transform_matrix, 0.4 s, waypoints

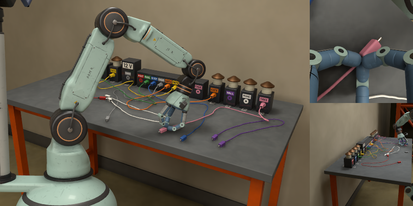R 112 -340 11, -26 39 -88, 48 85 23, 3, tips 0 -9 132, 8 5 127, -7 6 132. Base. Camera -1051 -278 582, 93 -1 -37, -1 -100 2
matrix: -0.838 0.478 -0.263 0.112 0.362 0.848 0.388 -0.340 0.408 0.230 -0.883 0.011; gripper: 0.003; thumb: 0.000 -0.009 0.132; index: 0.008 0.005 0.127; middle: -0.007 0.006 0.132
base: 0.000 0.000 0.000

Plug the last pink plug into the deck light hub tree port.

matrix: -0.838 0.478 -0.263 0.112 0.362 0.847 0.388 -0.340 0.408 0.230 -0.883 0.038; gripper: 0.000; thumb: 0.000 -0.004 0.130; index: 0.008 0.005 0.129; middle: -0.001 0.001 0.128
